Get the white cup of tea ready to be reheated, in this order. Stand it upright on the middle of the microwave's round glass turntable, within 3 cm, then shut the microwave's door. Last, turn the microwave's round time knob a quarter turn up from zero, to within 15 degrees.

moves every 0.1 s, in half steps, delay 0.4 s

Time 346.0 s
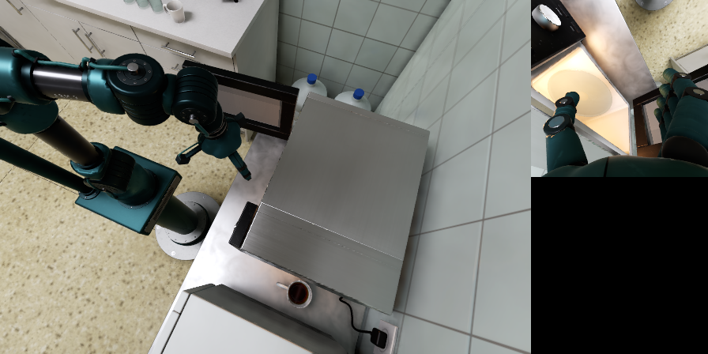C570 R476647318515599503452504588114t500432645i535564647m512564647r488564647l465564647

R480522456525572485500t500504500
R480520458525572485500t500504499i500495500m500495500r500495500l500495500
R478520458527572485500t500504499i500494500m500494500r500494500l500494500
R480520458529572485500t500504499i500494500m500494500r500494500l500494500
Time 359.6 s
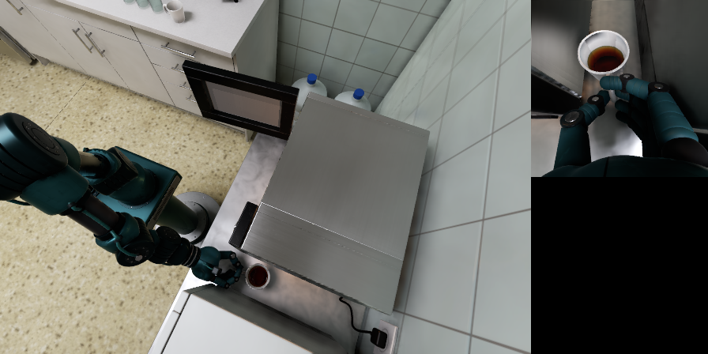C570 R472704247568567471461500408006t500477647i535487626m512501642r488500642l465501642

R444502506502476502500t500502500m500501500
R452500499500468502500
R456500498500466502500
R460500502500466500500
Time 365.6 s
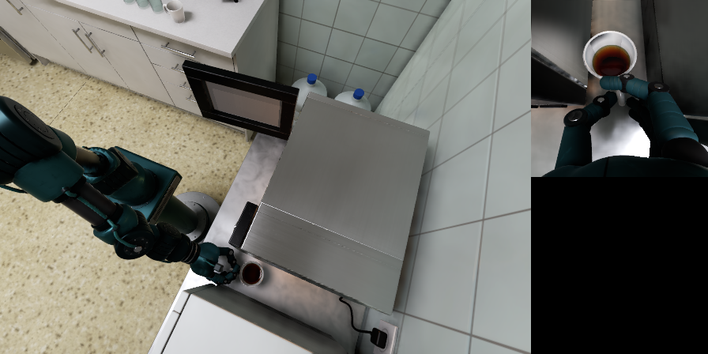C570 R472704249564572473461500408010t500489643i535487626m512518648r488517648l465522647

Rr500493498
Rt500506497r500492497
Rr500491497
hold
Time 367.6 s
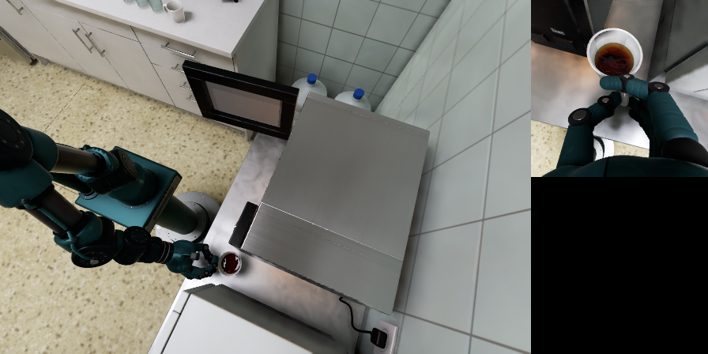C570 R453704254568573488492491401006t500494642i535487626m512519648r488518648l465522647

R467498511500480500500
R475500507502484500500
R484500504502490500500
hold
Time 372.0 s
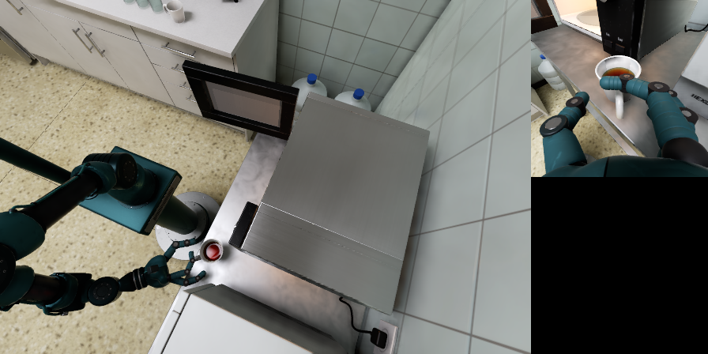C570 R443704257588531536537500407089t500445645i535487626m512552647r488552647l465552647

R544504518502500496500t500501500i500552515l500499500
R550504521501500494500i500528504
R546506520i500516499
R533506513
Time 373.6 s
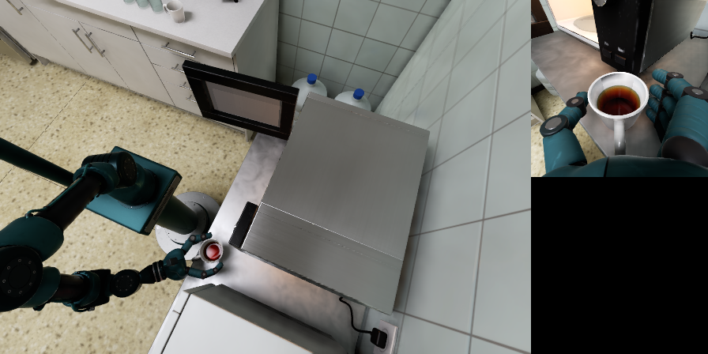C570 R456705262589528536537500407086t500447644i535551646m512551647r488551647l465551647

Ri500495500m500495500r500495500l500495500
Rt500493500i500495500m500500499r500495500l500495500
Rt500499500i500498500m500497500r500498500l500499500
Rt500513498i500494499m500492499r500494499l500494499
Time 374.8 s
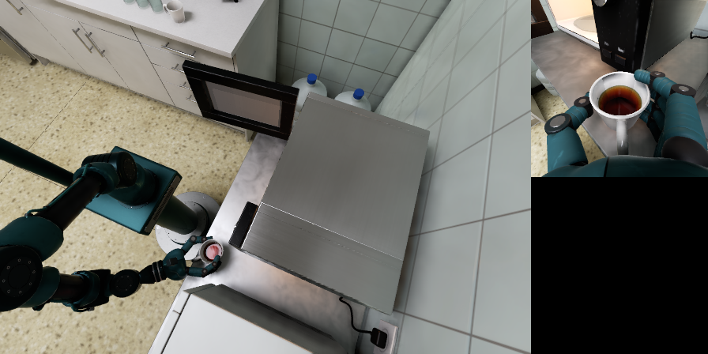C570 R456704262589528536537500407062t500459644i535524644m512541647r488538647l465536646

R500478500t500506500i500504501r500492499l500497500
Rt500509500i500502501m500489499r500492499l500497500
R500496500t500512499i500499500r500492499l500496500
Rt500516499m500489499r500492499
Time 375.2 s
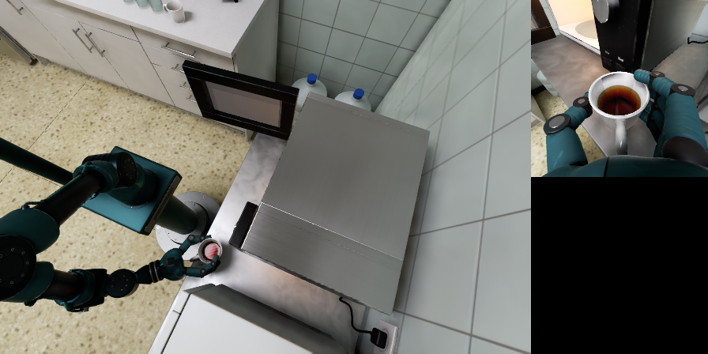C570 R456698262589528536537500407064t500457644i535528646m512540647r488538647l465535646

Rt500517498r500492499l500496499
R500500502
R501496514500496500500t500515499
R505492526500492500500
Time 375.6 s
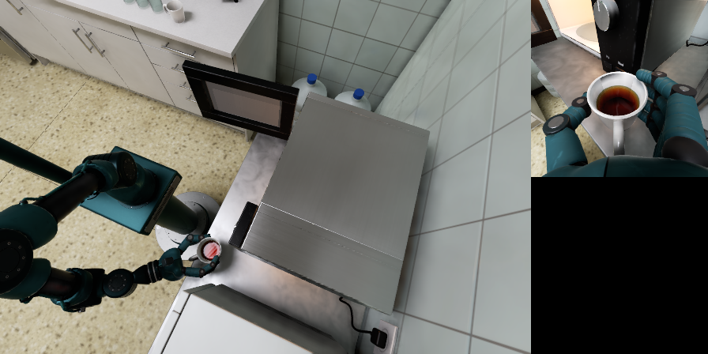C570 R456697262589528536537500407064t500456644i535529646m512539647r488536647l465534647

R510488541500488500500t500513499l500497500
R514486555500486500500m500490499
R517482571500482500500
R520480580500480500500
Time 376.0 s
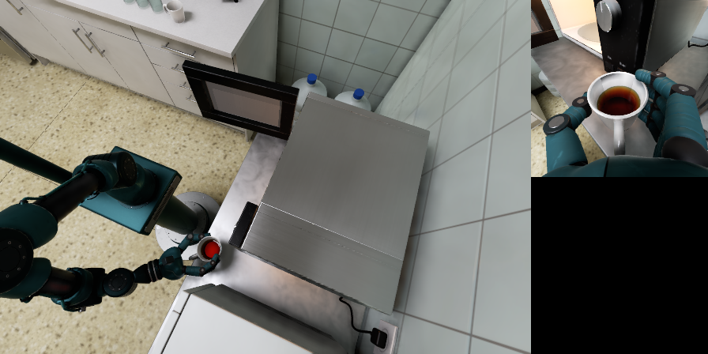C570 R456696265588528538540500408063t500456644i535528646m512539647r488536647l465534646

R525478588500478500500
R529478592502478500500
R537478587502480500500
R545478584500484500500
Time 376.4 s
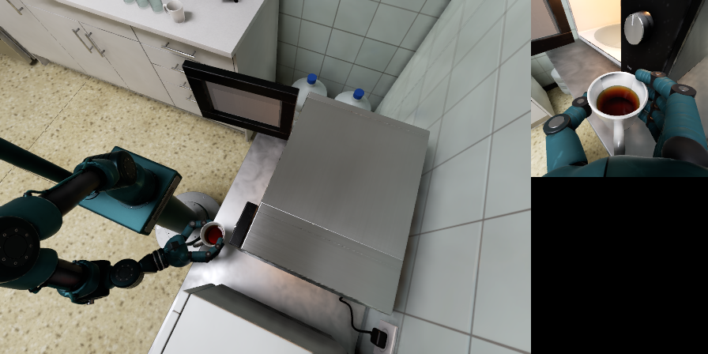C570 R459693278583528548550500413064t500456644i535528646m512539647r488537647l465534647

R554476579
R564478574
R573480565500506500500
R580482554500514500500
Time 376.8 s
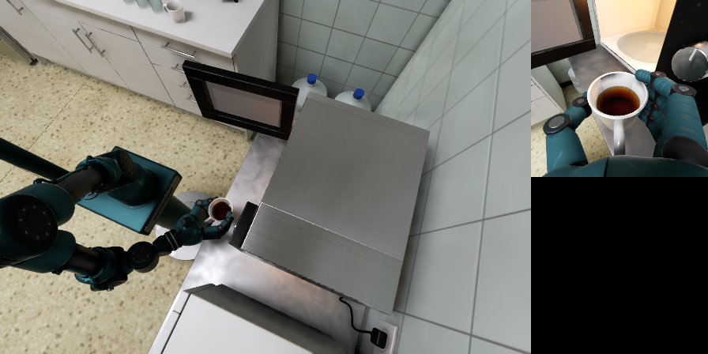C570 R466689296576528559562500421064t500456644i535528646m512539647r488536647l465534647

R585484542500524500500
R588488533500532500500
R585492522500538500500
R582498512500542500500
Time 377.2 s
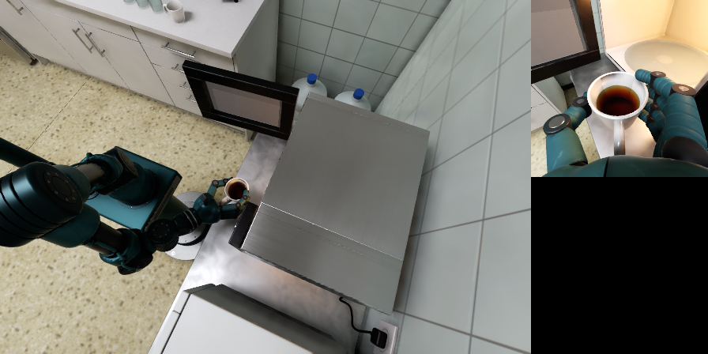C570 R480685310577528557559500420064t500456644i535528646m512539647r488537647l465534647

R579504502500542500500
R578508496500542500500
R573510491500540500500
R569514489498536498500
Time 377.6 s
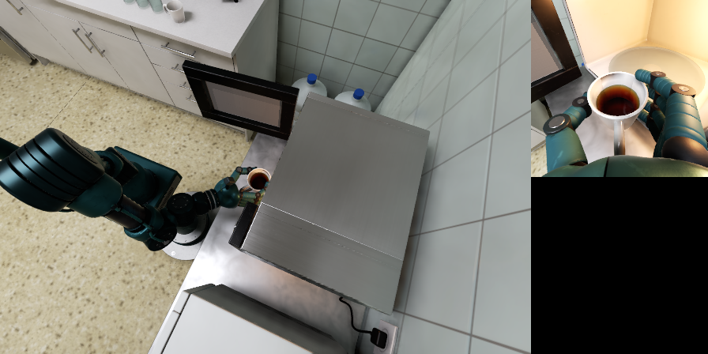C570 R498683315588528537539500408064t500456644i535528646m512539647r488537647l465534647

R563516488498530498500
R559518486500526500500
R557516486500522500500
R557510488498518500500
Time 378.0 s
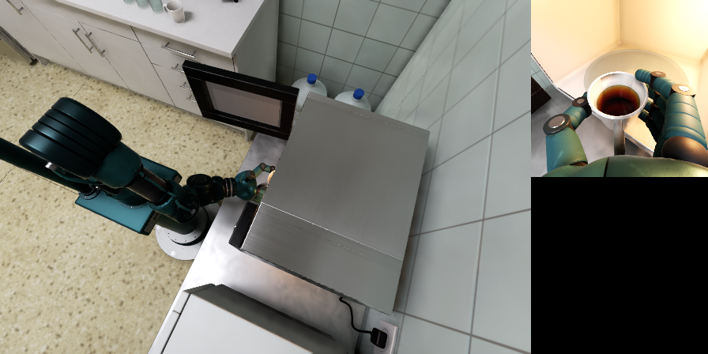C570 R513686314595528513514500401064t500456644i535528646m512539647r488537647l465534647

R569506489498512500500
R583502490
R583502490500504500500
R576500492
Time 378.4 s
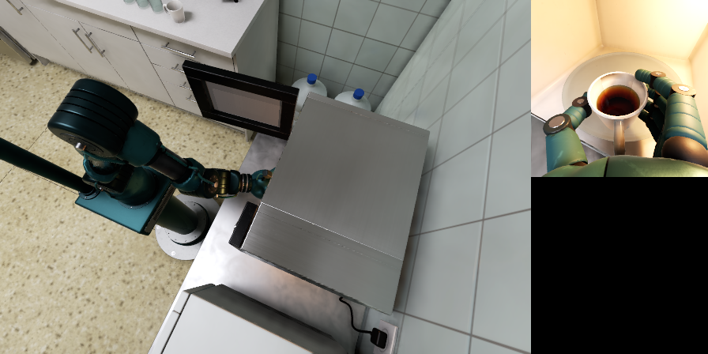C570 R525689313596527500500500400064t500456644i535528646m512539647r488537647l465534647

R560500494
R548502495
R534502497
R524506498
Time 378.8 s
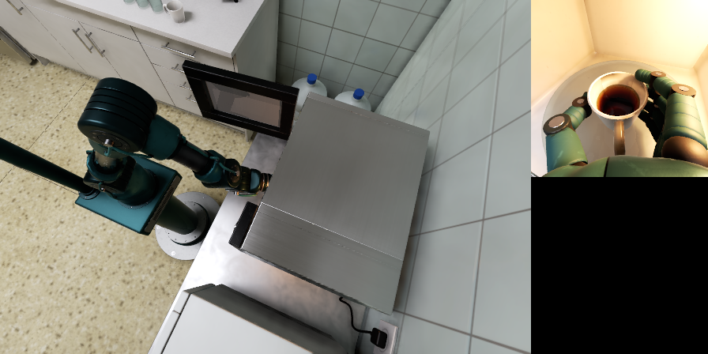C570 R541689311596527497497500400064t500456644i535528646m512539647r488537647l465534647

R514510499
R508514499
hold
hold
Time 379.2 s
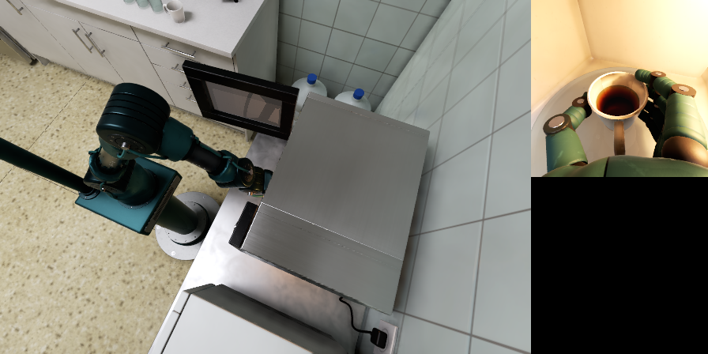C570 R549690311596527497497500400064t500456644i535528646m512539647r488537647l465534647

hold
hold
hold
hold
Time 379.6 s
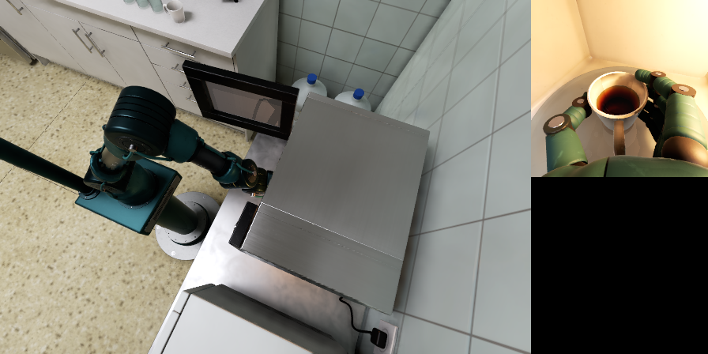C570 R550692311596527497497500400064t500456644i535528646m512539647r488536647l465534647

R500502500
hold
Rt500508500m500494500r500496500l500498500
Rt500501500m500499500r500499500l500499500
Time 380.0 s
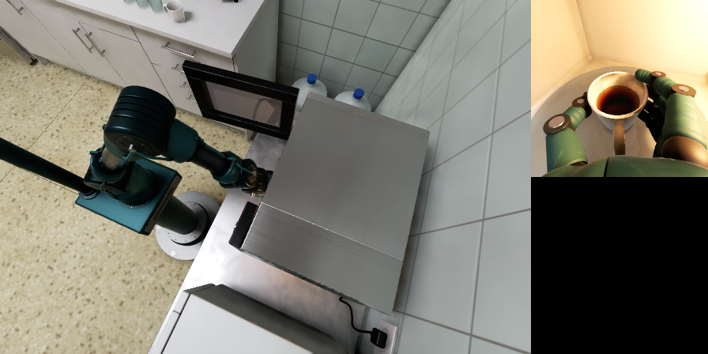C570 R550692311596527497497500400064t500456644i535528646m512539647r488536647l465534647

Rt500499500i500501500m500501500r500501500l500501500
hold
Rt500499500i500502500m500501500r500501500l500502500
Ri500502500m500502500r500502500l500502500
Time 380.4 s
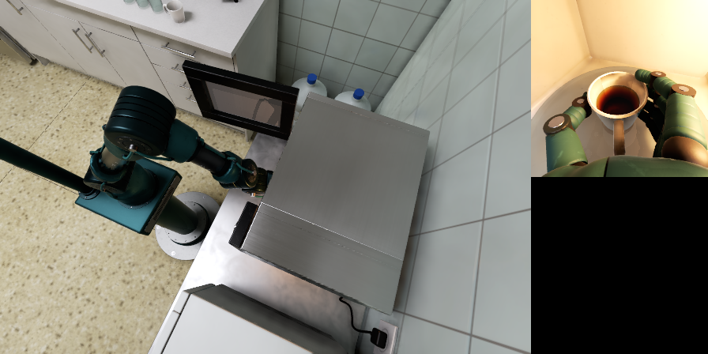C570 R550692311596527497497500400065t500455644i535528646m512540647r488537647l465534647

Rt500496500i500505500m500504500r500504500l500505500
Rt500492500i500511500m500507500r500509500l500511500
Rt500490500i500518501m500510500r500512500l500514500
Rt500490500i500519501m500510500r500512500l500513500
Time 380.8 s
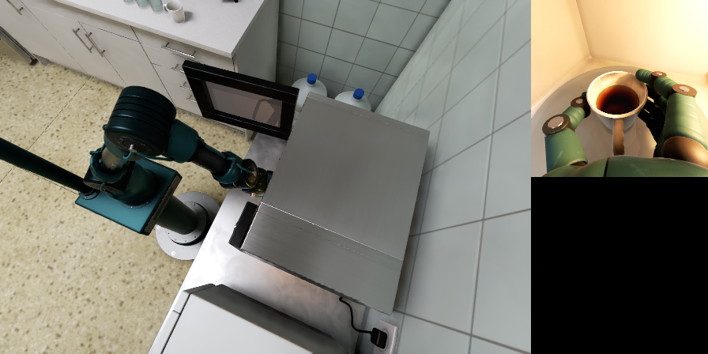C570 R550692311596527497497500400068t500454644i535530646m512541647r488538647l465536647

Rt500494500m500506500
Rt500497500
Rt500500499r500501500
Rt500501500
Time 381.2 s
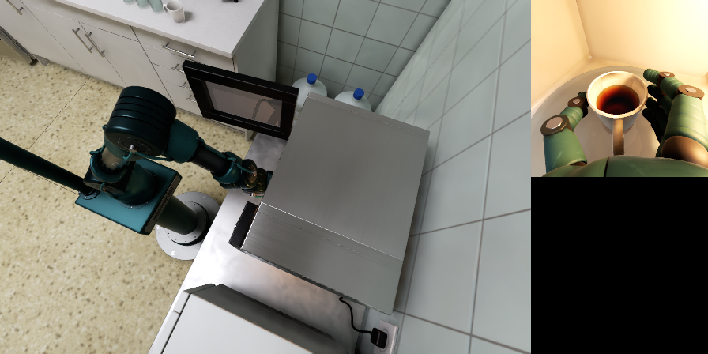C570 R550692311596527497497500400085t500446645i535546647m512550647r488549647l465549647

hold
hold
hold
hold
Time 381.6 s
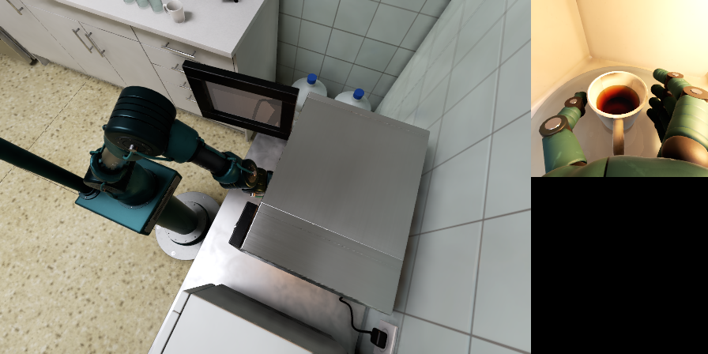C570 R550692311596527497497500400090t500445644i535552647m512553647r488553647l465552647

hold
hold
R482498500
R460496500
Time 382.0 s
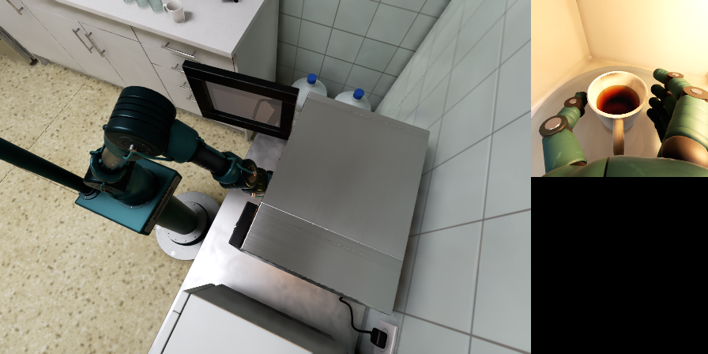C570 R550692311596527497497500400090t500445644i535552647m512553647r488553647l465552647

R434494503
R416492508
R408486523506502495500
R407480539511504491500
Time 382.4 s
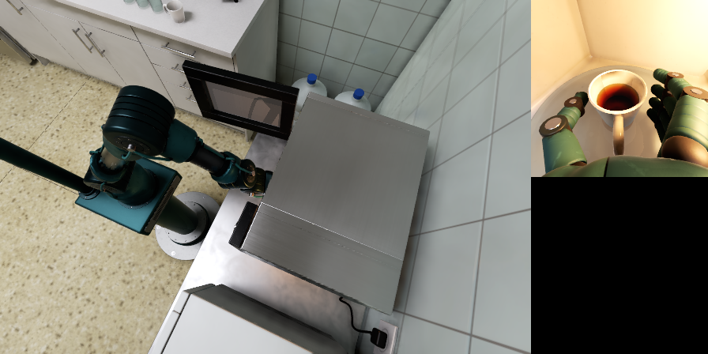C570 R546692311596527497497500400090t500445644i535552647m512553647r488553647l465552647

R409464557515502492500
R410444569518498494500
R419426574518496498500
R429418575518494502500
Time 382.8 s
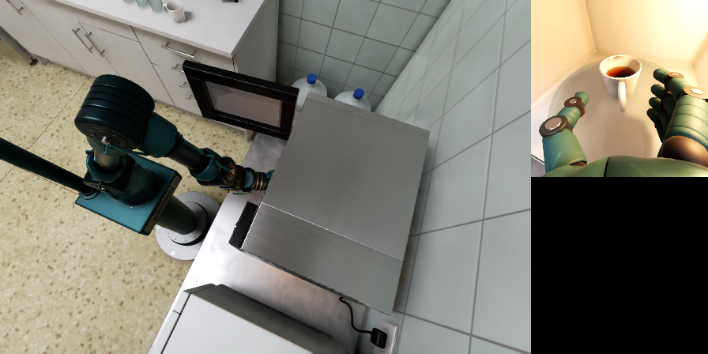C570 R529689315597525496495504400090t500445644i535552647m512553647r488553647l465552647

R437412577519492504500
R441408578517490506500
R450404579511490507500
R458402581507490505500
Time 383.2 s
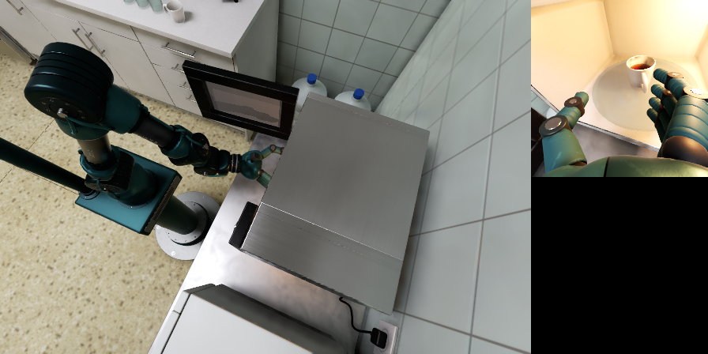C570 R512676329597523501498516401090t500445644i535552647m512553647r488553647l465552647

R464404586503490506500
R469406590499488508500
R473410595493488509500
R478418603487486511500
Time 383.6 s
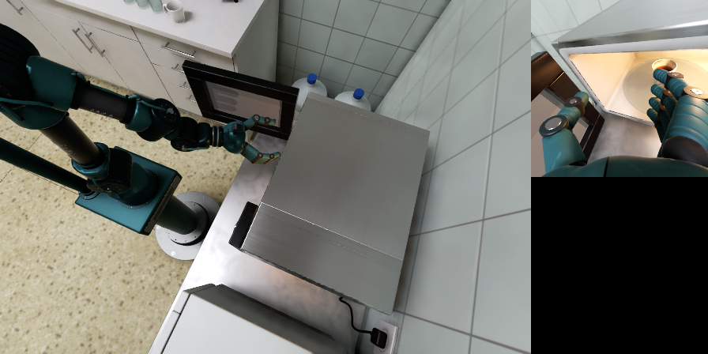C570 R501656345596526510503525403090t500445644i535552647m512553647r488553647l465552647

R481428612483486514500
R486440618480488516500
R486452624478490520500
R487468628480492522500
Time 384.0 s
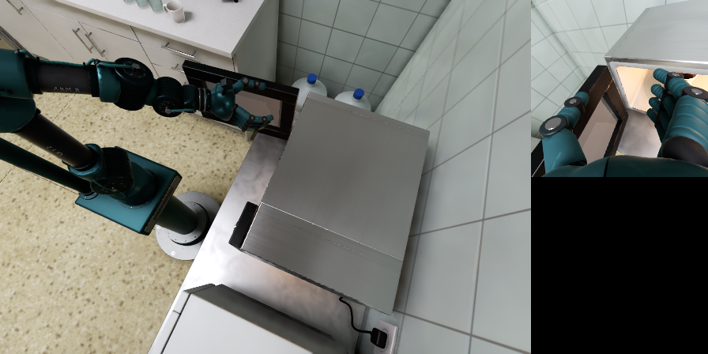C570 R495638365593533516510521403090t500445644i535552647m512553647r488553647l465553647

R485492628482498526500
R482518624485504532500
R481550608489512535500
R480574584493518535500
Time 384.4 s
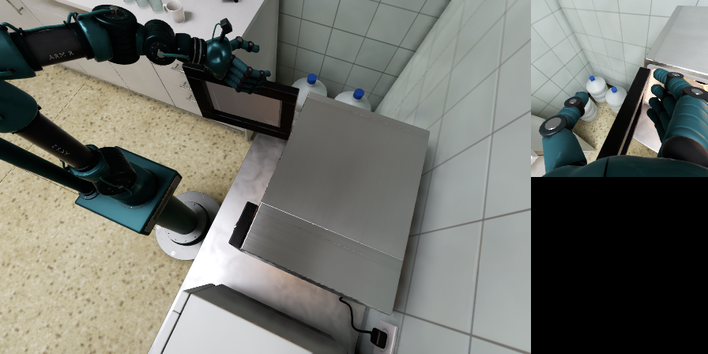C570 R492628389586547517515508401090t500445644i535552647m512553647r488553647l465553647

R479592554495522533500
R481594528495522529500
R487580509496516519500
R494560503
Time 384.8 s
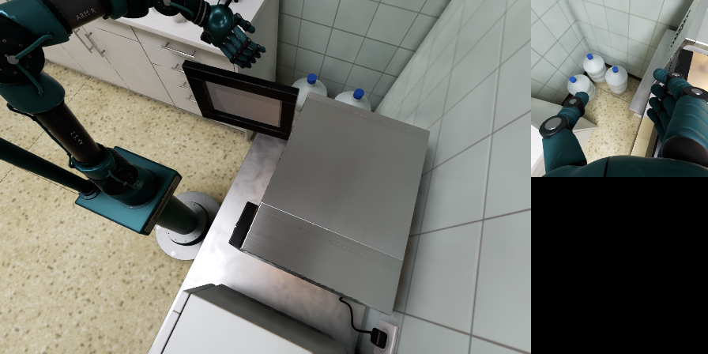C570 R488637411574567507506503400090t500445644i535552647m512553647r488553647l465553647

R498534500
hold
R500500500500500500500
hold
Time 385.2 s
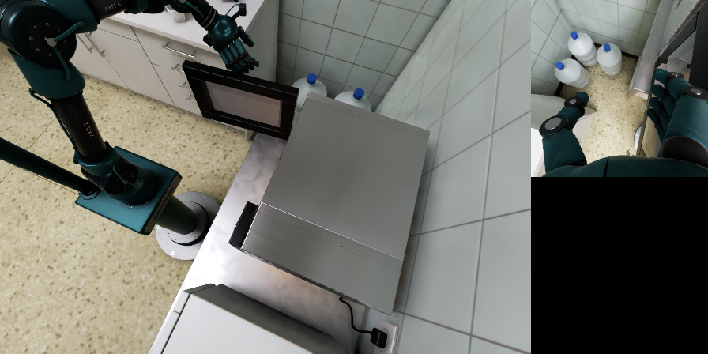C570 R484653415564577497495500400090t500445644i535552647m512553647r488553647l465553647

hold
R492500483t500504500i500498500m500498500r500497500l500497500
R484500463500502498500t500507500i500494500m500494500r500494500l500494500
R468500443499504494500t500511500i500491500m500491500r500491500l500490500
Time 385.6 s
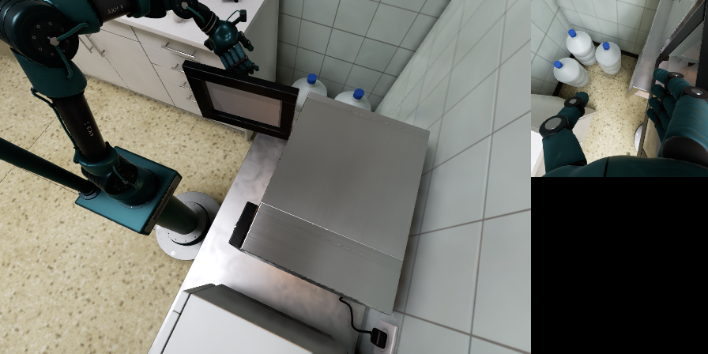C570 R484655415564577497495500400090t500445644i535552647m512553647r488553647l465553647

R455502432499506490500t500510500i500489500m500489500r500489500l500489500
R445504415499510486500t500508500i500489500m500489500r500489500l500490500
R448506405498510484500t500506500i500496500m500495500r500495500l500495500
R453506396496512484500t500506500i500495500m500495500r500495500l500496500
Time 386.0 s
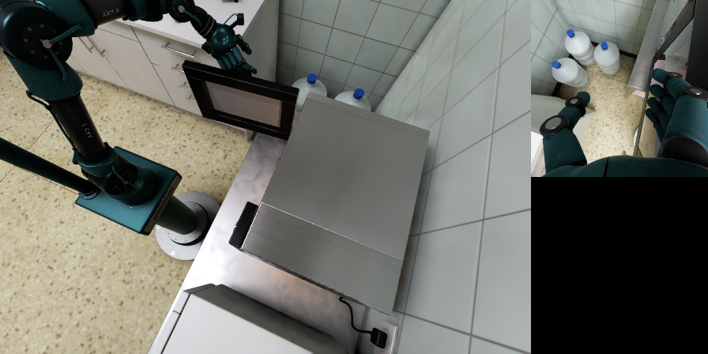C570 R481655409565575496494500400080t500449644i535547647m512548647r488548647l465546647

R461506393496512482500t500497500i500499500m500500499r500499500l500499500
R473506390496514482500t500505499i500494499m500494499r500494499l500495499
R485506387496512482500t500517498i500491499m500490499r500490499l500491499
R499506386496512484500t500530493i500487498m500486498r500486498l500487498
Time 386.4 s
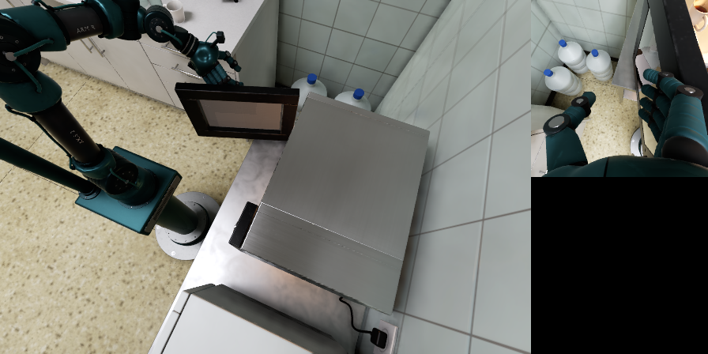C570 R471656390573568491487500401064t500457645i535539647m512539647r488539647l465538647

R511506386496512484500t500528492r500490498
R521506389494514484500t500494501i500507501m500506501r500506501l500506501
R531506390494514482500i500512501
R542506393494512482500i500512501
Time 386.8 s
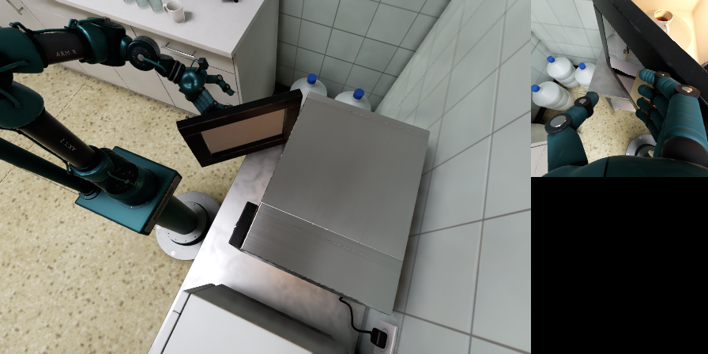C570 R468657367580558483479500402044t500468643i535529646m512530646r488530646l465530646

R552506400494512484500
R561506409494512484500i500502500m500502500r500502500
R568506419494512484500
R566506433495508486500i500499500
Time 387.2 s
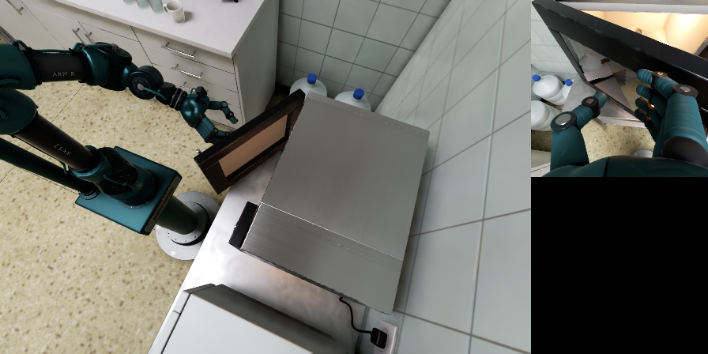C570 R474658344584548474471500404049t500467644i535535646m512534647r488534647l465534647

R561504448495506490500
R547504463497506492500
R536502476497504494500
R523500488
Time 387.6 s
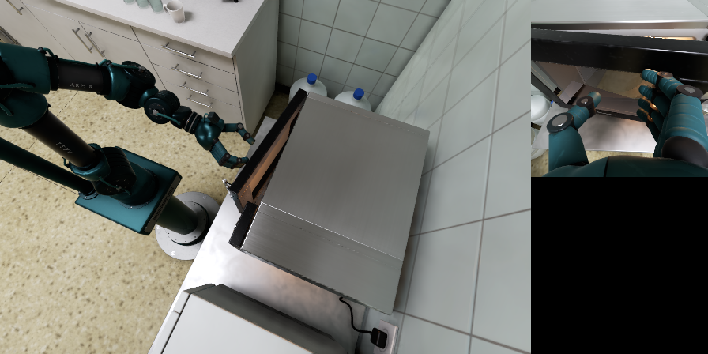C570 R487659327586538467464500407055t500463644i535537646m512536647r488536647l465535647

Ri500503502
Ri500503502
Ri500504502
Ri500505503
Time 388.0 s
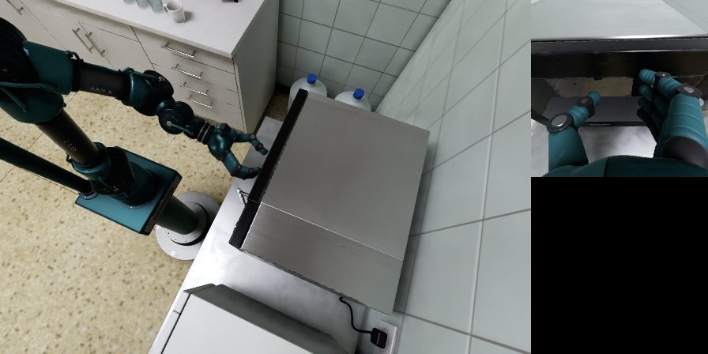C570 R494659322587534463461500408055t500462644i535533645m512536647r488536647l465535647

R498500502500498504500
R482498504499500506500i500506503
R458496498491502513500i500506502
R434496484482506520500i500500499
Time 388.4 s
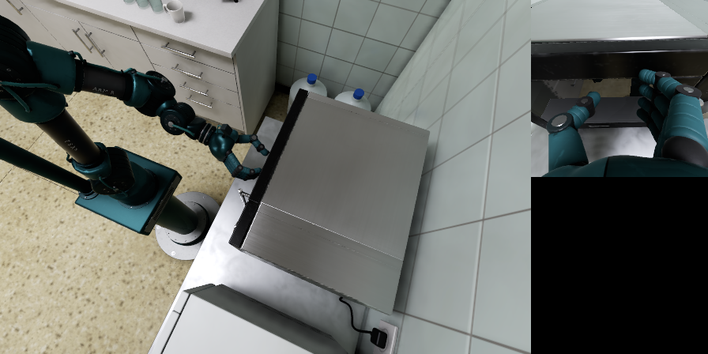C570 R494659322587533463460500408055t500462644i535533645m512536647r488536647l465535647

R420500464477508528500i500498499
R418506444473512535500
R428516427474512537500i500499499
R445530415476512539500
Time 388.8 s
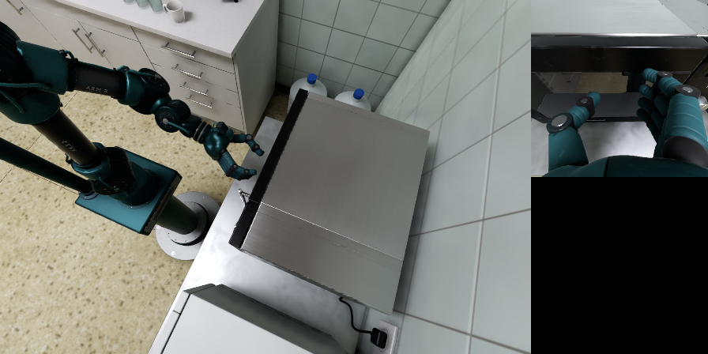C570 R486659320583537459459491409055t500462644i535538648m512536647r488536647l465535647

R465542407478510538500
R480550405481506536500
R495554408483504530500
R506552417486502521500
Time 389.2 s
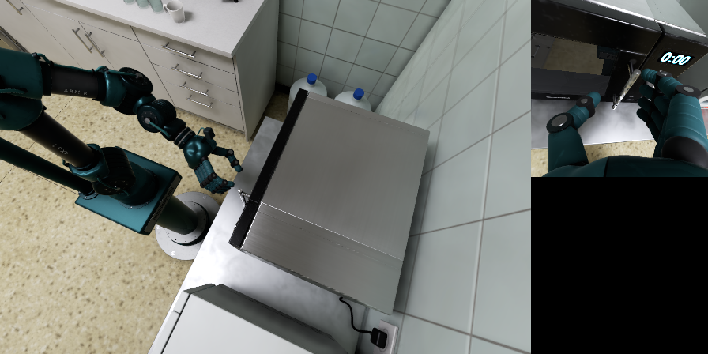C570 R472662306569547445458465416055t500462644i535536647m512536647r488536647l465535647

R511544433489500515500
R509532453493498511500
R505520471
hold
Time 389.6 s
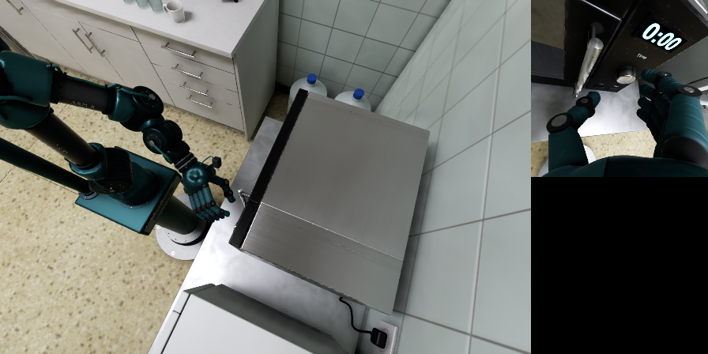C570 R470673288557553437465447423055t500462644i535536646m512536647r488536647l465535647

hold
hold
Ri500517500l500518500
Ri500515501l500515501
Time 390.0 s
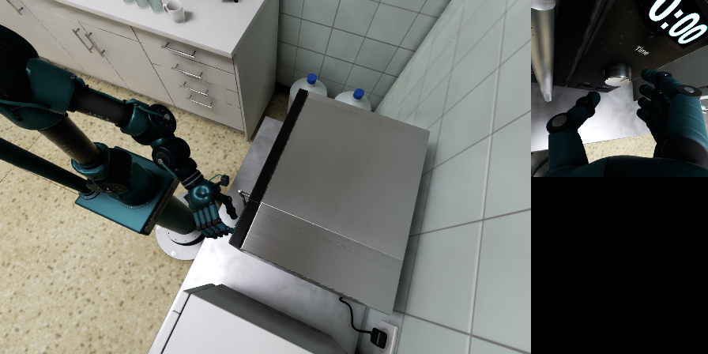C570 R471677281555554436468443424055t500462644i535536646m512536647r488536647l465535647

Ri500518499l500514500
Ri500518497l500509500
Ri500518497l500507501
Ri500518496l500506501
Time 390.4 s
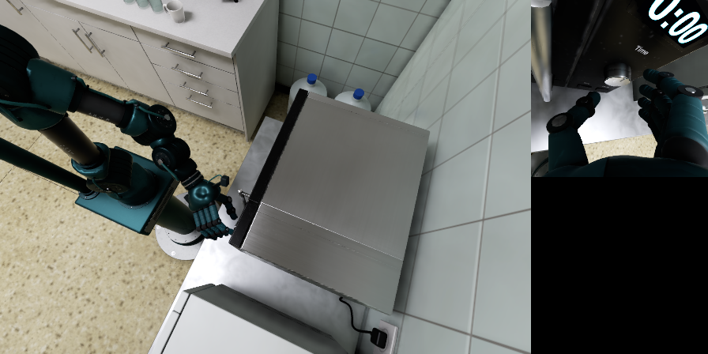C570 R471677281555554436468443424055t500462644i535547647m512536647r488536647l465547648

Ri500517495l500506501
Ri500515495l500507500
Ri500512496l500507500
Ri500509497l500507499
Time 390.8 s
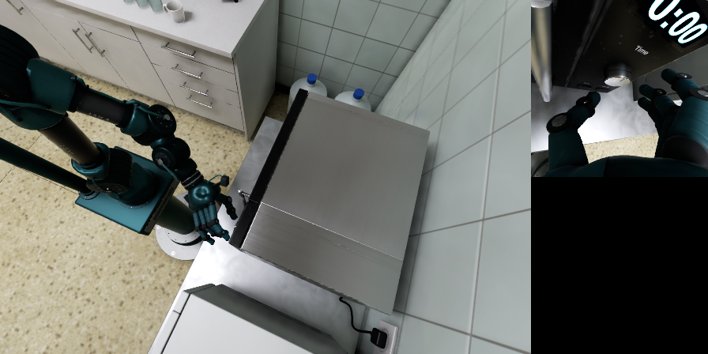C570 R471677281555554436468443424055t500462644i535567644m512536647r488536647l465557648

Ri500508497l500507499
Ri500507497l500507499
Ri500507497l500506499
R506498497i500506497l500504499
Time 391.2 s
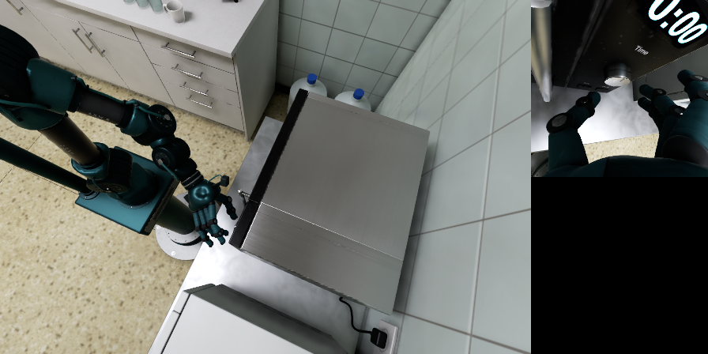C570 R471677281555554436468443424055t500463644i535583639m512536647r488536647l465565648

R516496496i500506497
R522494496i500506497
R524496498i500505497l500501500
R521500494i500505497
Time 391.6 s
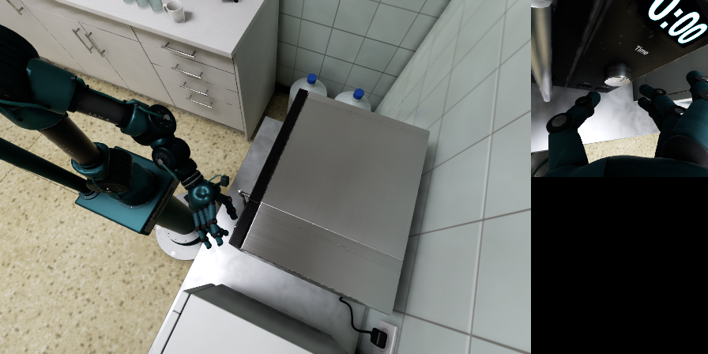C570 R471677281555554436468443424056t500462645i535592636m512536647r488536647l465573647

R517506490i500506496
R509508491i500505496
R503504494
hold
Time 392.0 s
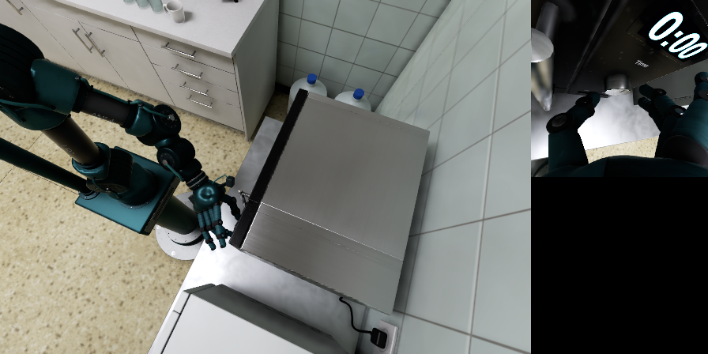C570 R476676280555554436468443425056t500462644i535598632m512536647r488536647l465574647

hold
hold
Rt500519500r500502500
Rt500520500m500490501
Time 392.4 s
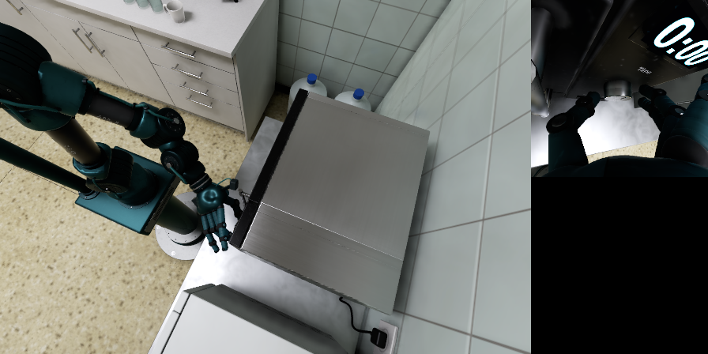C570 R477677278555554436468443425056t500462644i535603628m512535646r488536647l465574647

hold
R502500500t500517499
Rt500522496
Rt500524494
